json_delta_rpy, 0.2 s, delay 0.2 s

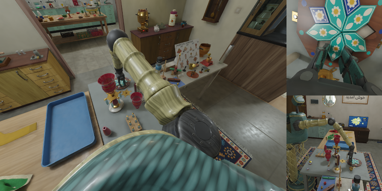R 856 -514 36, 0 0 -100, -30 -95 0, 40. Base. Head -48 49. Camera 103 -58 816, 44 -48 -76, -74 -67 0

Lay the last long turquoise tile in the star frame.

{"arm": {"position": {"x": 0.1, "y": -0.2, "z": -0.4}, "grip": 0.49}}
